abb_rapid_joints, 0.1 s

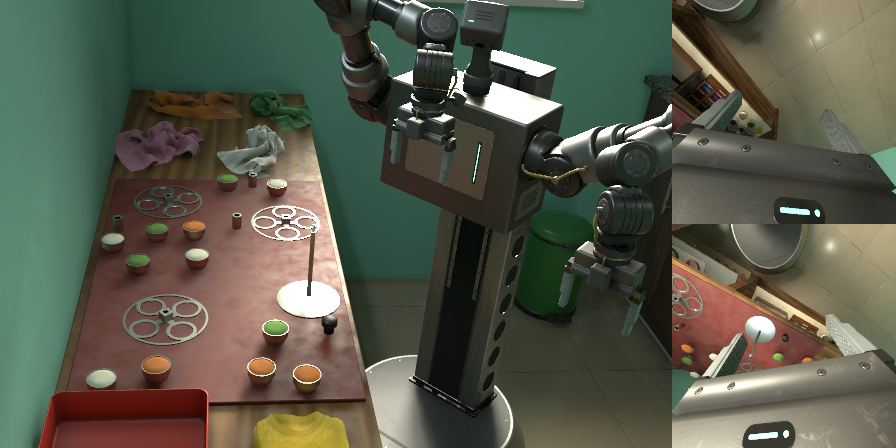R joints 145 -2 -92 109 -62 49 -147, 315 43 346, 0 0 -100, 0 100 0, 110. L joints -9 131 6 122 -62 31 136, 372 482 236, 0 0 -100, 0 100 0, 110. Torso joints 661. Base. Camera 1637 844 1083, -69 -52 -50, -64 77 8
T_ROB_R: MoveAbsJ [144.6,-1.7,-91.7,108.9,-62.3,49.3,-147.3], vmax, fine, tool0;
T_ROB_R: g_MoveTo 110.0;
T_ROB_L: MoveAbsJ [-8.9,131.2,6.5,121.9,-61.8,31.0,135.7], vmax, fine, tool0;
T_ROB_L: g_MoveTo 110.0;
Set_torso [660.6];
Set_base [0.0,0.0,0.0];

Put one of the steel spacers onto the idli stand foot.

T_ROB_R: MoveAbsJ [144.6,-1.5,-91.8,109.0,-62.3,49.3,-147.5], vmax, fine, tool0;
T_ROB_L: MoveAbsJ [-9.3,131.4,6.7,121.8,-61.7,31.1,135.9], vmax, fine, tool0;
Set_base [0.2,0.0,-4.9];
